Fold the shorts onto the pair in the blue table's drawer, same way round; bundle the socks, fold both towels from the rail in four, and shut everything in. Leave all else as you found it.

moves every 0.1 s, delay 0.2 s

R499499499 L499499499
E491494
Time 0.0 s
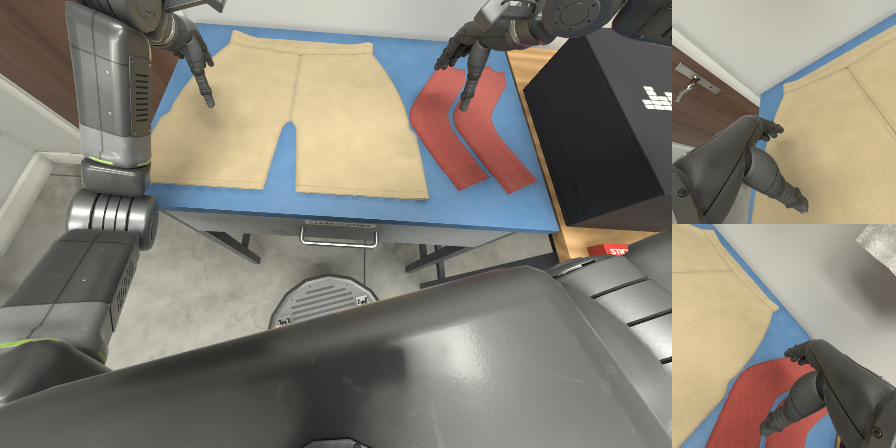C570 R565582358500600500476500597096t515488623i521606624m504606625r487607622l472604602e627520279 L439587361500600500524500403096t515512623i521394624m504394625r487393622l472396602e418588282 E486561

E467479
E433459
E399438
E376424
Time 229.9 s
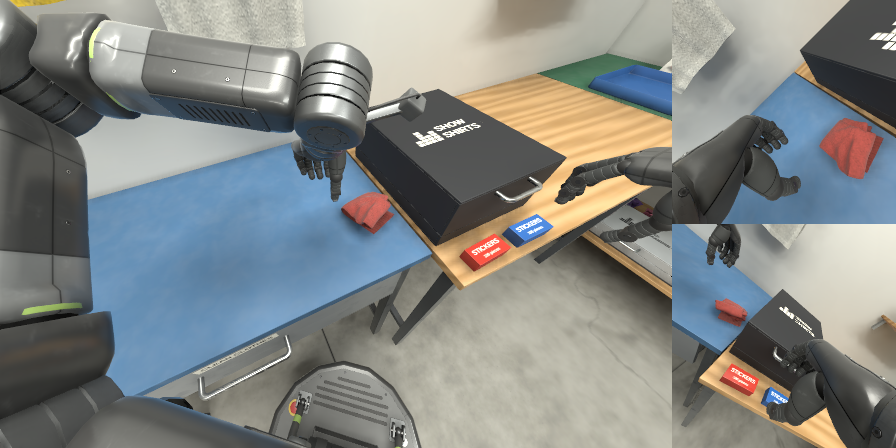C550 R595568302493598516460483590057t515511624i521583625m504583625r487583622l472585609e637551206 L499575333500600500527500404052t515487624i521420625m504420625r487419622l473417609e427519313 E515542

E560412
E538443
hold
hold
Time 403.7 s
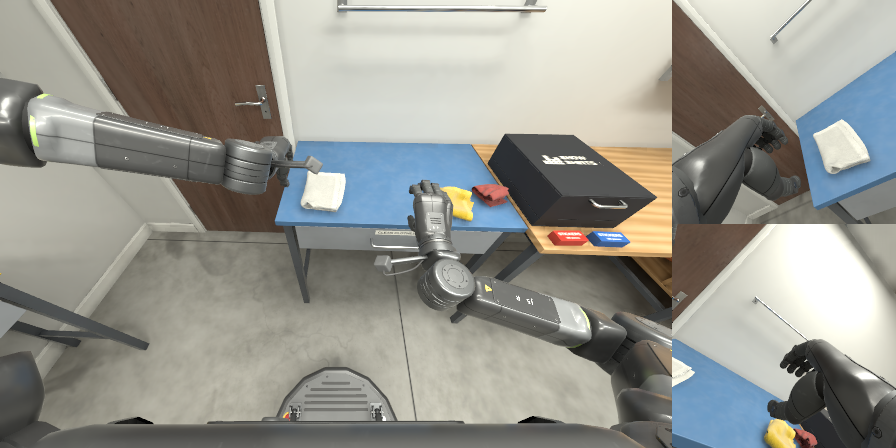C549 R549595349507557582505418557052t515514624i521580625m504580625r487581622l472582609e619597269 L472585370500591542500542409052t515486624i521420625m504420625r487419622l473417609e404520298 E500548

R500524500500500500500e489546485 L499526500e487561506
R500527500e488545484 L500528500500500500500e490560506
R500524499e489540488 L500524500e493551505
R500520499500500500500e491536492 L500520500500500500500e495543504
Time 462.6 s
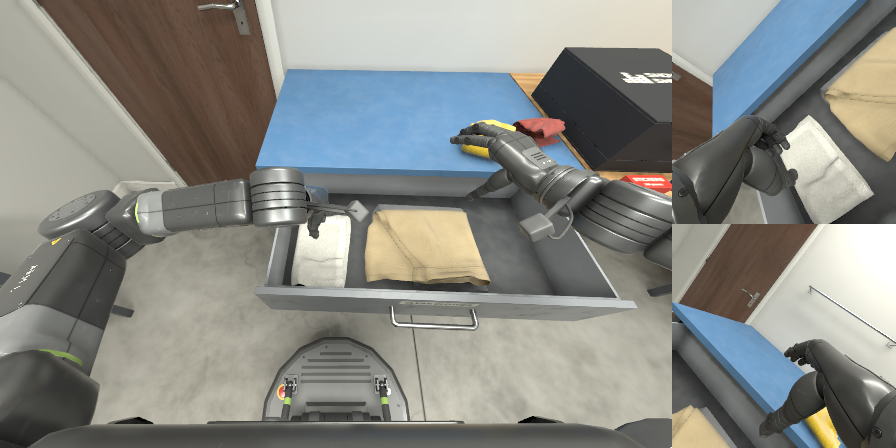C557 R567579335476579557469438572096t515487623i521605624m504606625r487606622l472604602e640551234 L492607320500600495480495402031t515476624i521431625m504430625r488429621l472428609e410576297 E500548

L488476510508515497500
L487476510507515497500
L484481509506515497500
L483486507505516496500
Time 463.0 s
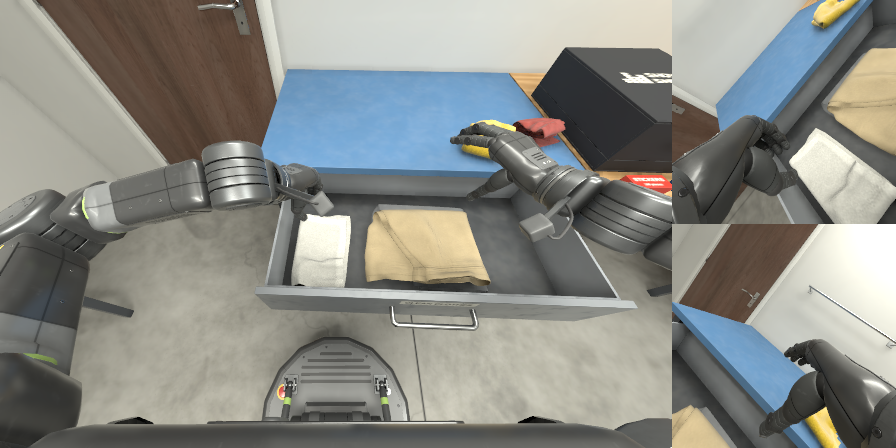C557 R567580335476579557469438572096t515487623i521605624m504606625r487606622l472604602e640551234 L487597325503600506459506409031t515476624i521431625m504430625r488429621l472428609e400571292 E500548

L482488506504517495500e471492474
L482488506504518495500e473491474
L482488507504517495500
L482488507504517495500
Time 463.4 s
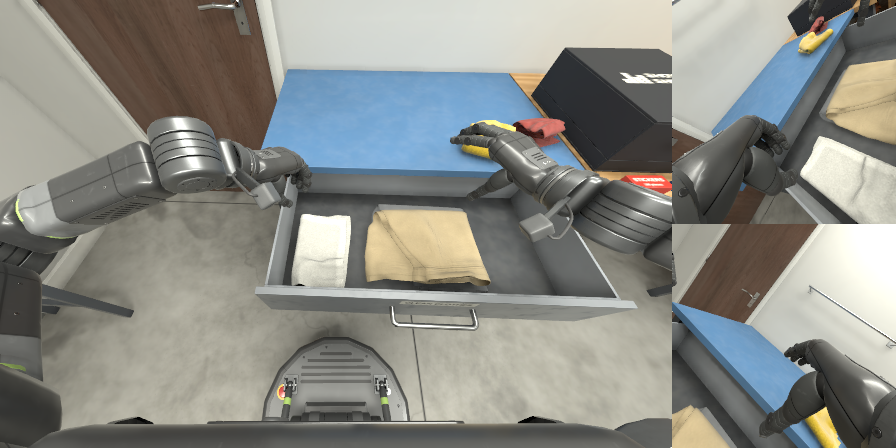C557 R567579336476579557469438572096t515487623i521605624m504606625r487606622l472604602e640551234 L481591329511599511439515422031t515476624i521431625m504430625r488429621l472428609e388567283 E500548

L482488507505517495500
L482488507505517496500
L482488507504518496500
L484488506504517496500
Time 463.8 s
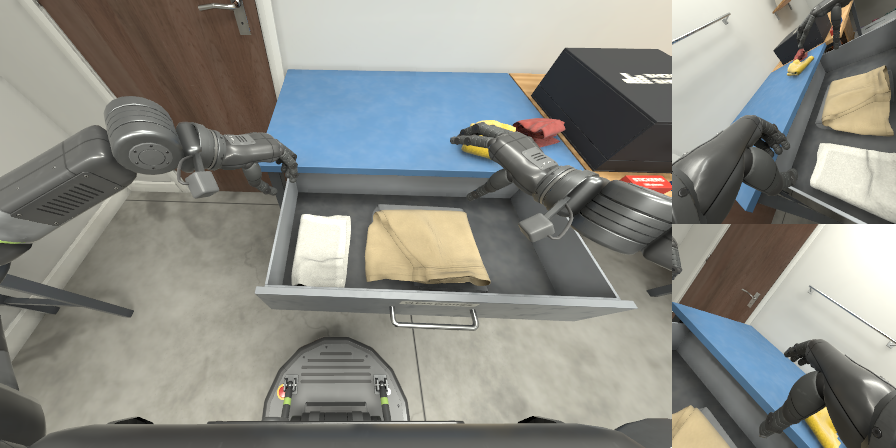C557 R567580336476579557469438572096t515487623i521605624m504606625r487606622l472604602e640551234 L475586332520597513425523439031t515476624i521431625m504430625r488429621l472428609e380565274 E500548

L490493504503510497500
L496497501
hold
hold
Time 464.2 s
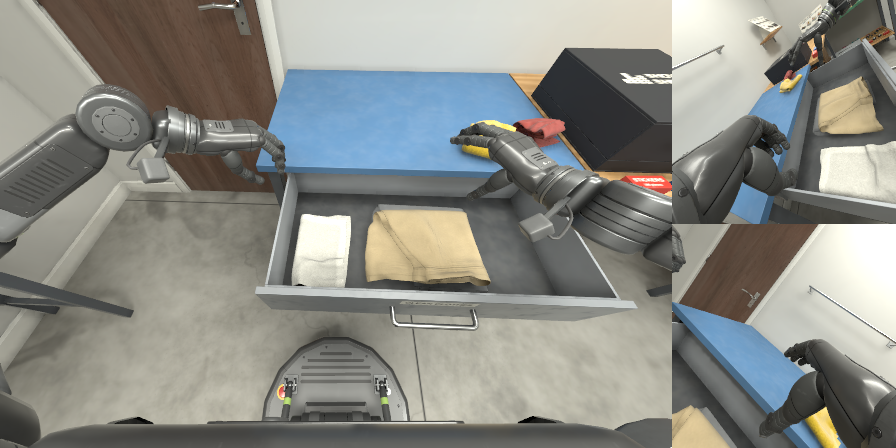C557 R567579336476579557469438572096t515487623i521605624m504606625r487606622l472604602e640551234 L469582335528595513415531458031t515476624i521431625m504430625r488429621l472428609e378565270 E500548

hold
hold
L501499498
hold
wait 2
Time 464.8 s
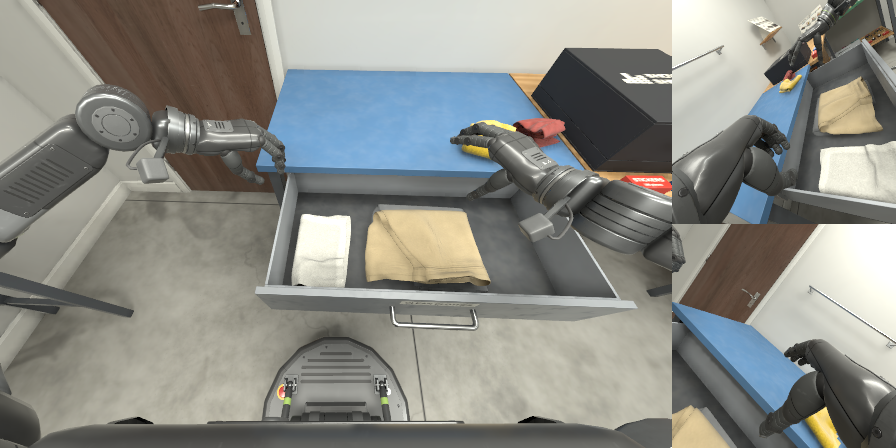C557 R567579336476579557469438572096t515487623i521605624m504606625r487606622l472604602e640551234 L469582334528595513415531458031t515476624i521431625m504430625r488429621l472428609e378565270 E500548

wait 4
B500495500
B501485499
B501472498
B501461497
B502452496
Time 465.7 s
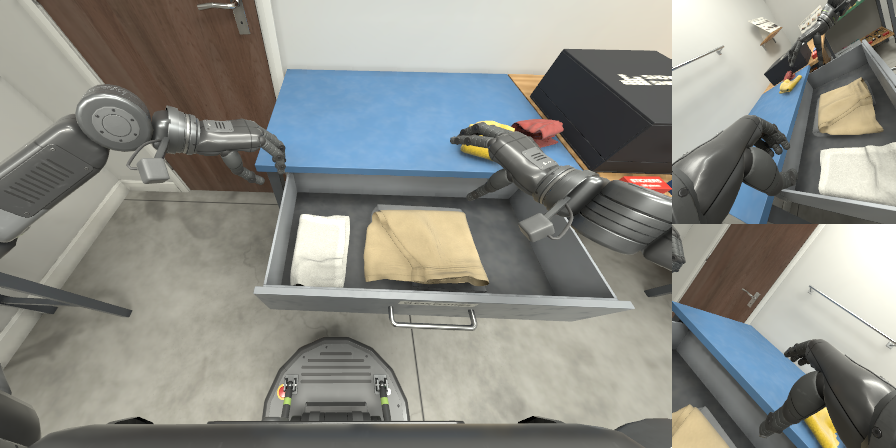C557 R568579336476579557469438572096t515487623i521605624m504606625r488606622l472604602e642551234 L469582334528595513415531458031t515476624i521431625m504430625r488429621l472428609e380565270 E500548

B502446496
B502440496
B502438496
B502438495
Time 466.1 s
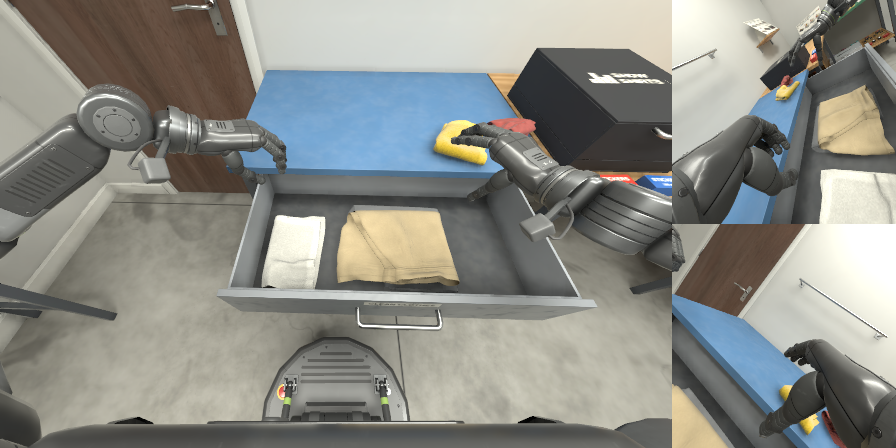C557 R568580336476579557469438572096t515487623i521605624m504606625r488606622l472604602e644551233 L469582334528595513415531458031t515476624i521431625m504430625r488429621l472428609e382565271 E500548

B502441495
B502445496
B502450496
B502459497
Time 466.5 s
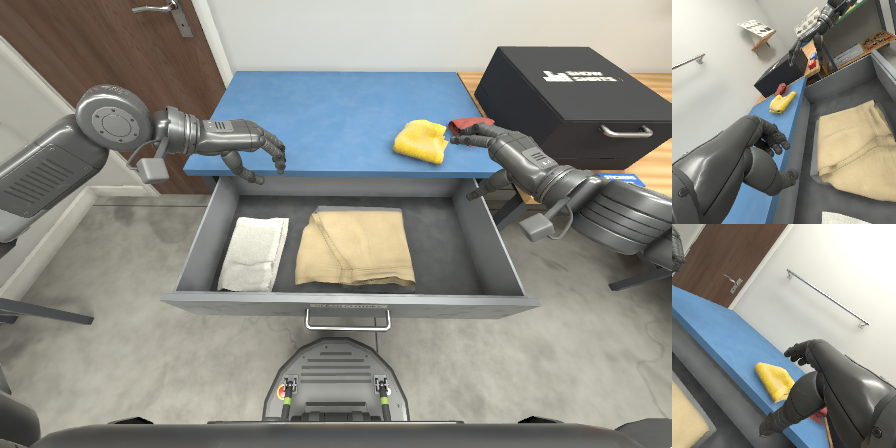C557 R567580336476579557469438572096t515487623i521605624m504606625r488606622l472604602e639551234 L469582334528595513415531458031t515476624i521431625m504430625r488429621l472428609e377565270 E500548

B501470498
B501482499
B500492499
hold
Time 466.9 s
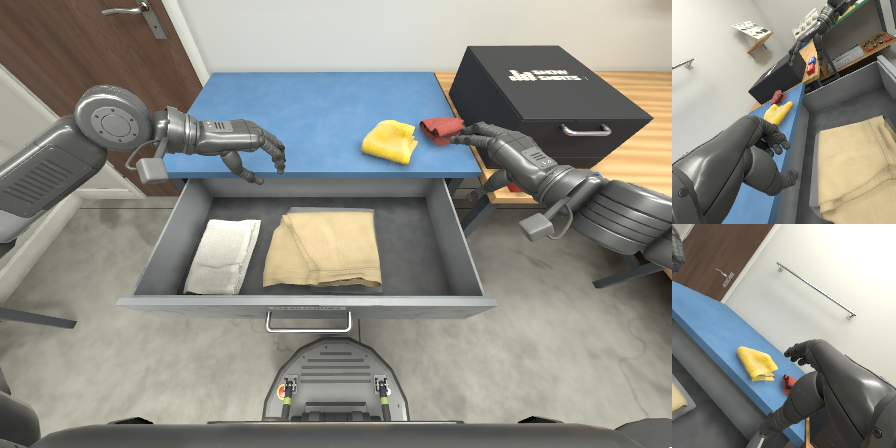C557 R566580336476579557469438572096t515487623i521605624m504606625r488606622l472604602e640551234 L468582334527595513415530458031t515476624i521431625m504430625r488429621l472428609e378565270 E500548

hold
hold
hold
hold
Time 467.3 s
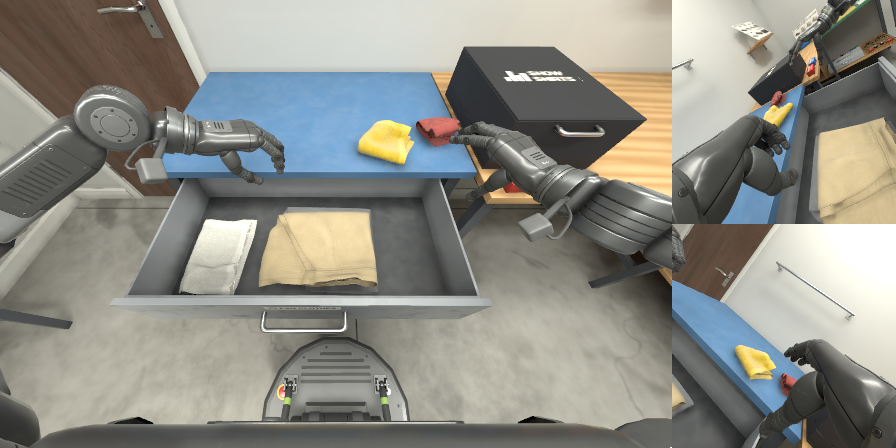C557 R567579336476579557469438572096t515487623i521605624m504606625r488606622l472604602e640551234 L468582334528595513415531458031t515476624i521431625m504430625r488429621l472428609e378565270 E500548

hold
hold
hold
hold
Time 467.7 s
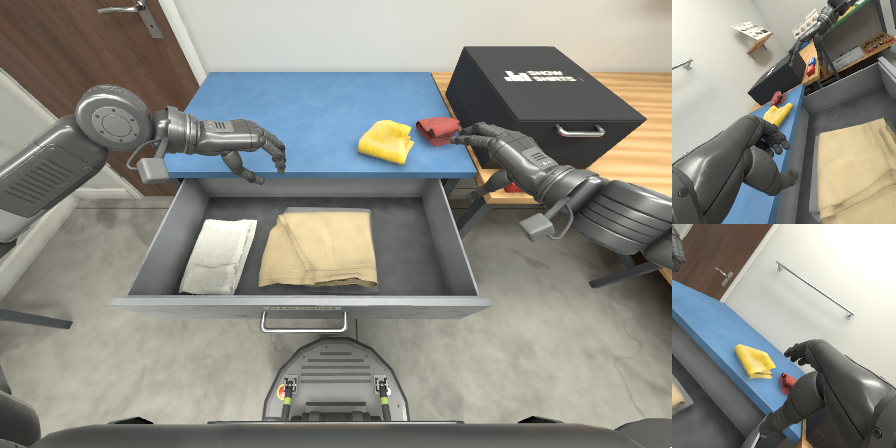C557 R567580336476579557469438572096t515487623i521605624m504606625r488606622l472604602e640551234 L469582334528595513415531458031t515476624i521431625m504430625r488429621l472428609e378565270 E500548

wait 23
Ri501500500r500485501l501496502
Ri502500500m501501500r500456492l502473506
Rr502438464l506442492
Rm502500500r503453448l506442463
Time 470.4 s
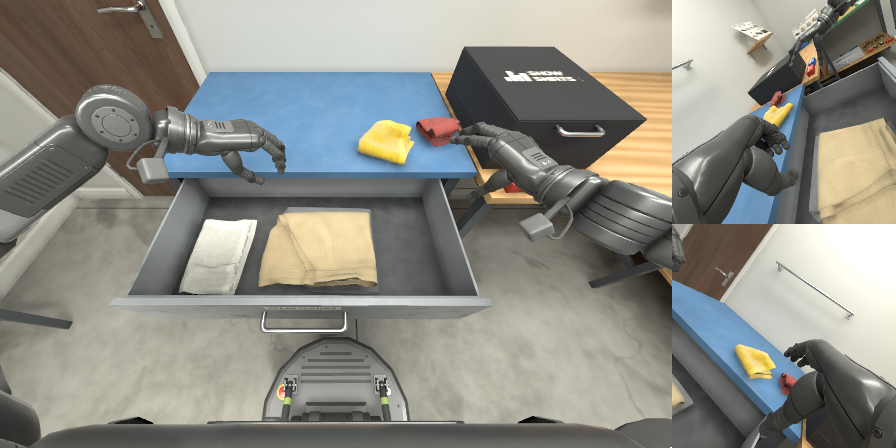C557 R567580336476579557469438572096t515487623i522605624m504606625r487596623l472601604e640551234 L469582334528595513415531458031t515476624i521431625m504430625r488429621l472428609e378565270 E500548

Rr502481456l505467453
Rl501493470
hold
Rr500500498l501500498
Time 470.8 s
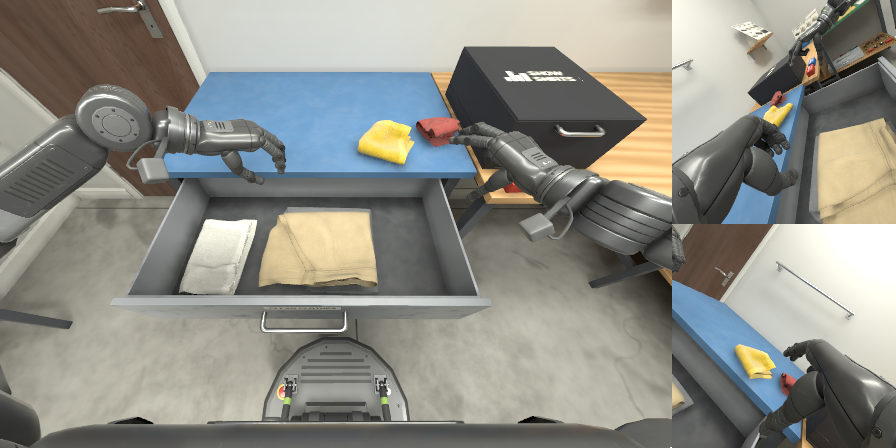C557 R567580336476579557469438572096t515487623i523605624m506606625r490540570l479538566e640551234 L469582334528595513415531458031t515476624i521431625m504430625r488429621l472428609e378565270 E500548

Rl501500498
R501499500500501500500
R504499500500502500500l500500498
R506498501500503500500
R509498501500504500500
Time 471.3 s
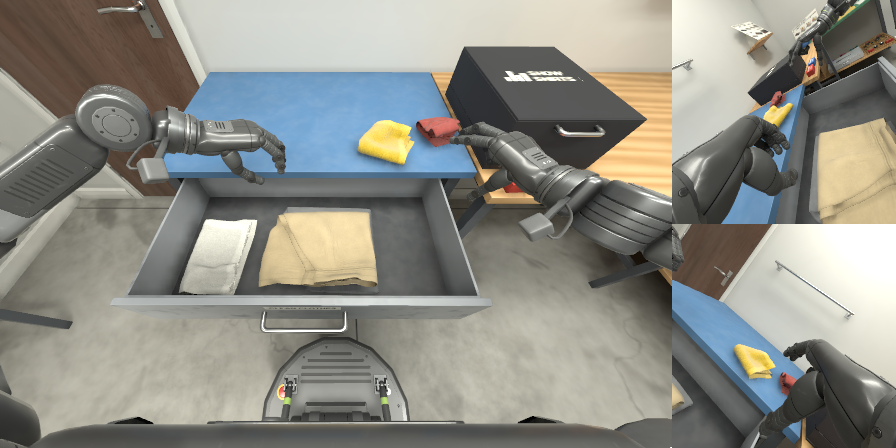C557 R567580336476579557470438573096t515487623i523605624m507606625r490540566l479538561e640551234 L469582334528595513415531458031t515476624i521431625m504430625r488429621l472428609e378565270 E500548

R511498502500504501500l500501499
R512498502500505501500
R514498502500507501500
R515498502499508501500e499507494
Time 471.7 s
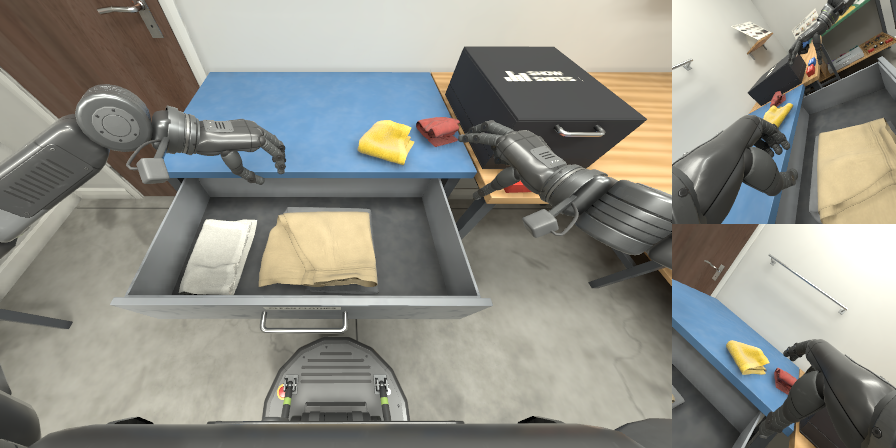C557 R572579337479579558474438574096t515487623i523605624m507606625r490540566l479539560e640552232 L469582334528595513415531458031t515476624i521431625m504430625r488429621l472428609e378565270 E500548

R516499502499508502500e499509494
R516499503499508503500e499511494
R517499503499509503500e498512495
R516500502499509503500e499514495
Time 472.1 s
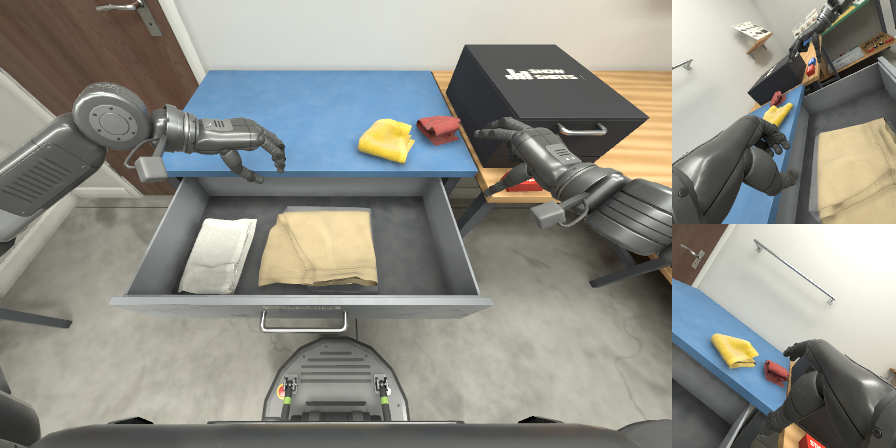C557 R579578338484579559485439577096t515487623i523605624m507606625r490540566l478539560e640554229 L469581334528595513415531458031t515476624i521431625m504430625r488429621l472428609e378564270 E500548

R515500502499508503500e498514497
R513502502498508504500e498516499
R511502503498508505500e498517500
R508503504498508506500e497519503
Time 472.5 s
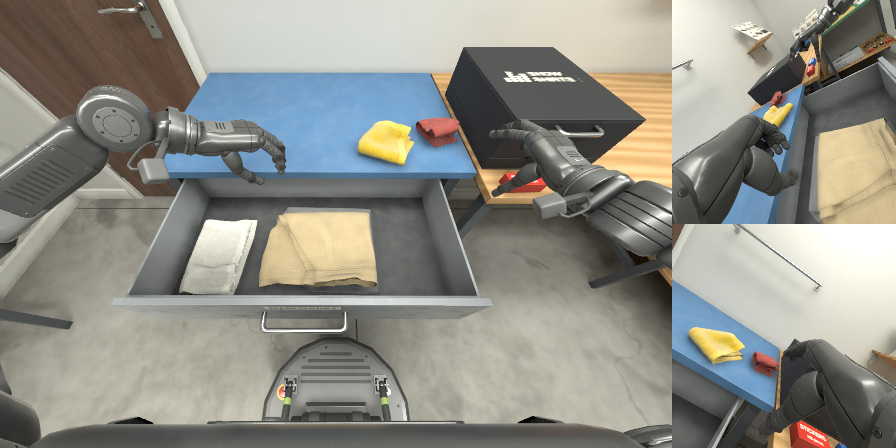C557 R586580340487579560498440580096t515487623i523605624m507606625r490540566l478539560e640561228 L469582334528595513415531458031t515476624i521431625m504430625r488429621l472428609e378565270 E500548

R505503504497507506500e496518507
R501503504497506505500e496518509
R498503505497506505500e495518512
R494503507497505506500e494518515
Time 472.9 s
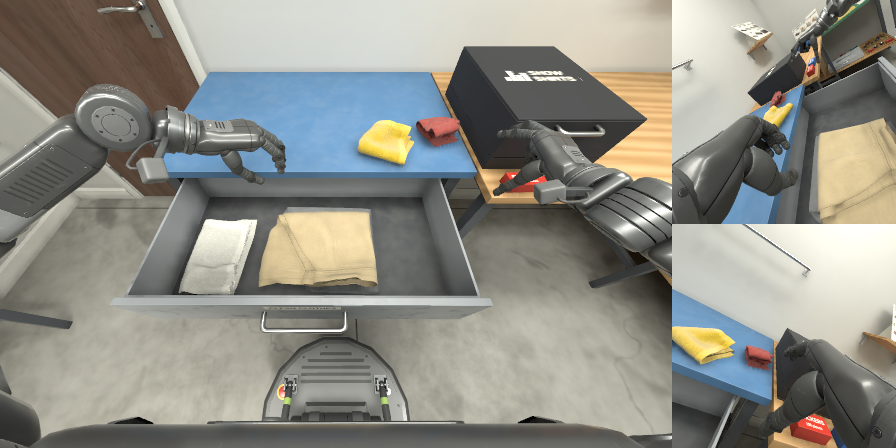C557 R589581341487581558512444582096t515487623i523605624m507606625r490540566l478539560e638568229 L469582334528595513415531458031t515476624i521431625m504430625r488429621l472428609e378565270 E500548

R489502507497503506500e494516518
R485501508497502505500
R483500508496501504500
R479498508496499503500e492509526
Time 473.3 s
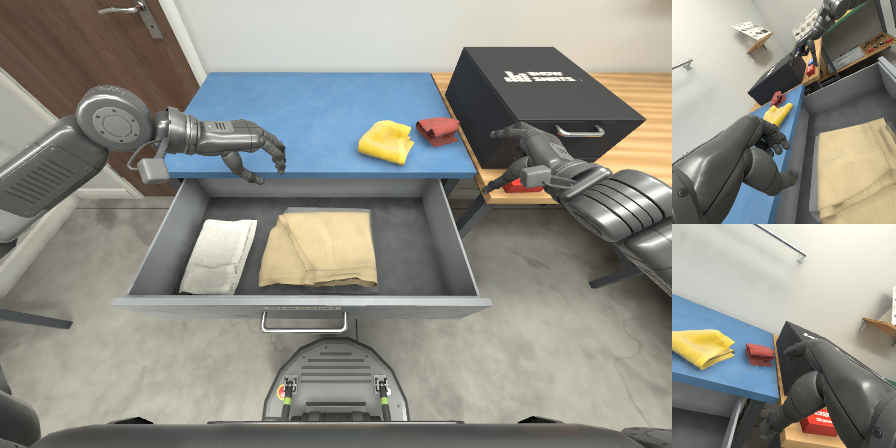C557 R586583344483582555521449583096t515487623i523605624m507606625r490540566l478539560e636575235 L469582334528595513415531458031t515476624i521431625m504430625r488429621l472428609e378564270 E500548

R476496508497498502500e492505527
R475494508497498501500e491503529
R473493507497498501500e491501530
R473492506497497499500e491498530
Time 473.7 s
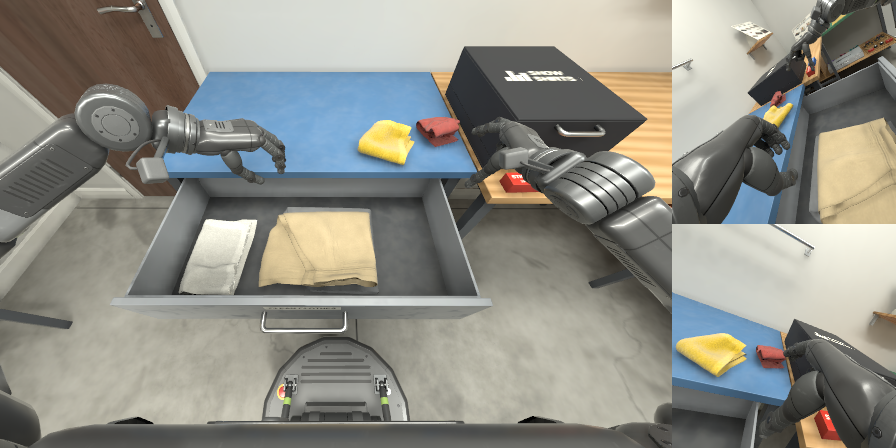C557 R576583348479584550522454586096t515487623i523605624m507606625r490540566l478539560e633580246 L469582334528595513415531458031t515476624i521431625m504430625r488429621l472428609e378565270 E500548

R473491505497497498500e491495529
R474489504498497497500e490492528
R474488503498496496500e491489527
R476488502499496495500e490487527
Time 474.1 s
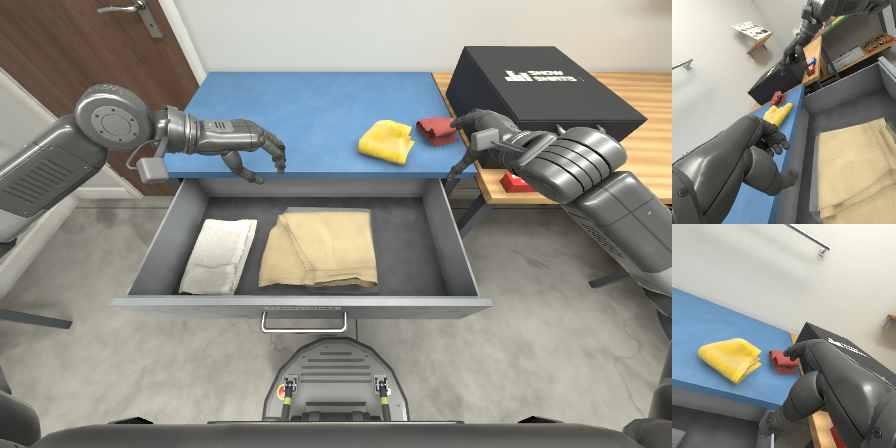C557 R565580351479587545518458589096t515487623i523605624m507606625r490540566l479539560e629579259 L469582334528595513415531458031t515476624i521431625m504430625r488429621l472428609e378565270 E500548

R478488501499497495500e491486525
R480488500499498495500e491485523
R482487500499498494500e491483521
R484488499500498494500e492483518
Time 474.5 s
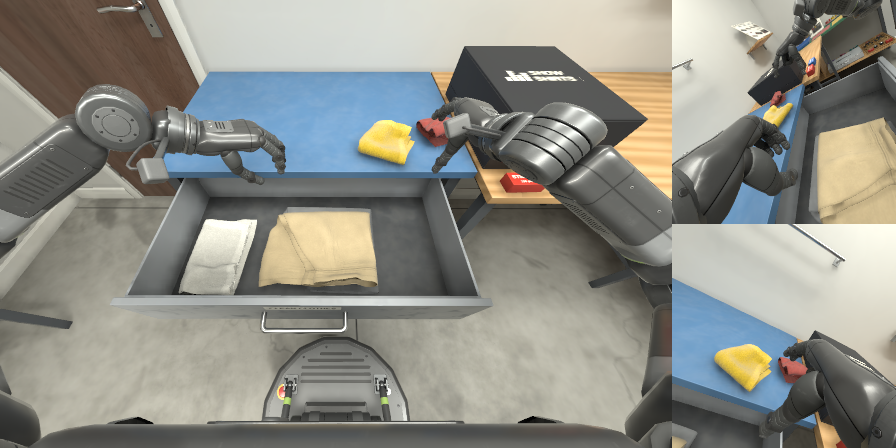C557 R555575351483589542511459591096t515487623i523605624m507606625r490540566l479539560e625574270 L469582334528595513415531458031t515476624i521431625m504430625r488429621l472428609e378565270 E500548

R487489499500498494500e493483516
R489490499500499494500e493484514
R491490499500499494500e493485512
R492491498500499494500e495486510
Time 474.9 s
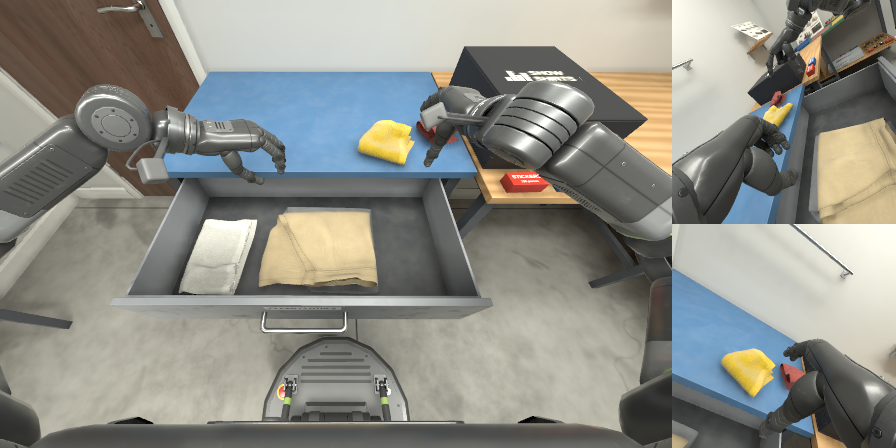C557 R549571352491590542505459591096t515487623i523605624m507606625r490540566l479539560e621567278 L469582334528595513415531458031t515476624i521431625m504430625r488429621l472428609e378564270 E500548

R495493498500500495500e495488509
R496493499501500496500e497490506
R497494499e497492504
R498496498500500498500e498494503
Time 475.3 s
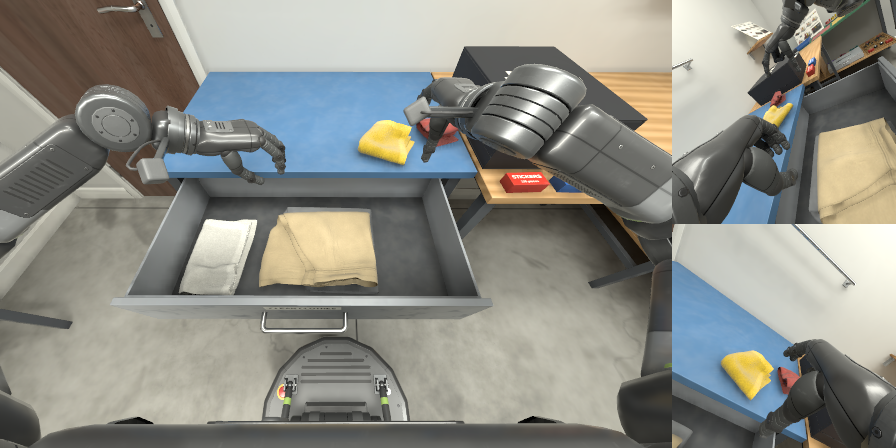C557 R546568351498591542501458591096t515487623i523605624m507606625r490540566l479539560e619561283 L469582334528595513415531458031t515476624i521431625m504430625r488429621l472428609e378565270 E500548

R499498498
hold
hold
hold
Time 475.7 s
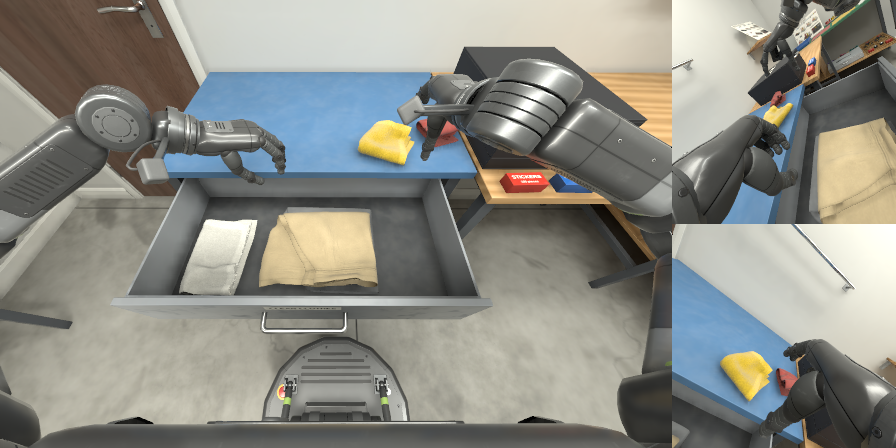C557 R546567351500591542500458591096t515487623i523605624m507606625r490540566l479539560e618558285 L469582334528595513415531458031t515476624i521431625m504430625r488429621l472428609e378565270 E500548

hold
hold
R501498499
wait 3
R495509509497506501500t500505501i501491501m500494500
R490519520493511501500t500511501i501485501m500488500
R486524526492513501500t500511501i500486501m500487501
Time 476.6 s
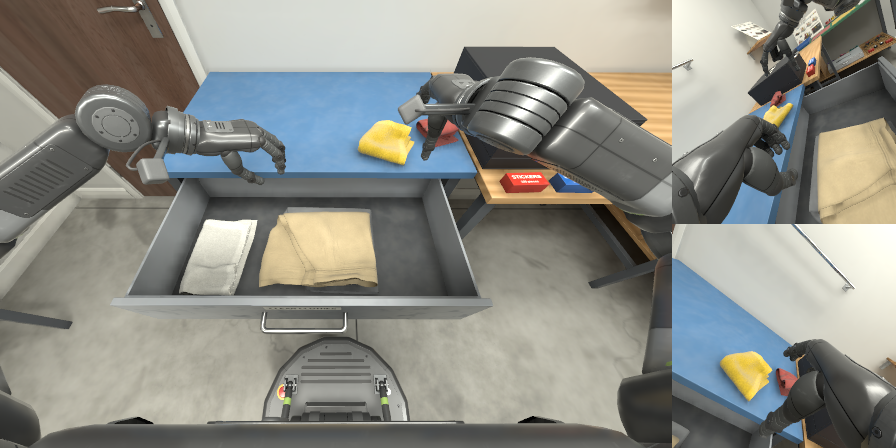C557 R546567351500591542500458591096t515487623i523605624m507606625r490540566l479539560e618558284 L469582334528595513415531458031t515476624i521431625m504430625r488429621l472428609e378565270 E500548

R487524526492514502500t500513500i500495500m500488500
R488523524492514502500t500505500i500497500m500495500
R488523524492514502500t500502500i500499500m500499500
R488523525492514502500t500505500i500496500m500497500r500500499e465502519
